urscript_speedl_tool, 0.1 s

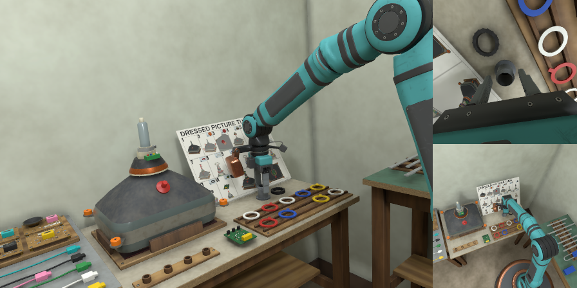R 123 397 1108, 0 100 0, 27 0 -96, 57. Camera 433, -2 20 98, 99 10 0

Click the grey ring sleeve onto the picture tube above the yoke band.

speedl(in_tool([0.000, 0.001, 0.035, 0.00, 0.00, 0.00]), a=5)
rq_move(122)
